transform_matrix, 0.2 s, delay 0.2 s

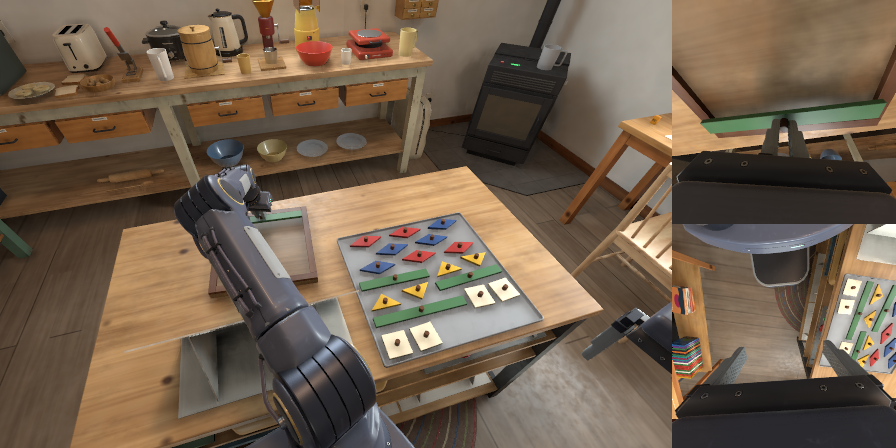R 377 3 398, 0 0 -100, 0 100 0, 110. L 146 851 69, 20 30 -93, -84 55 -1, 12. Base. Head 62 46. Camera 9 73 802, 33 61 -72, 88 -47 0
right matrix: -1.000 0.000 -0.001 0.377 0.000 1.000 -0.001 0.003 0.001 -0.001 -1.000 0.398; gripper: 0.110
left matrix: -0.507 -0.838 0.200 0.146 -0.784 0.545 0.298 0.851 -0.359 -0.006 -0.933 0.069; gripper: 0.012
base: 0.000 0.000 0.000
head: 1.077 0.802

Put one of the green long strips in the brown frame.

right matrix: -1.000 0.000 0.000 0.377 0.000 1.000 0.000 0.003 0.000 0.000 -1.000 0.398
left matrix: -0.506 -0.839 0.198 0.145 -0.784 0.543 0.301 0.851 -0.360 -0.003 -0.933 0.067; gripper: 0.009
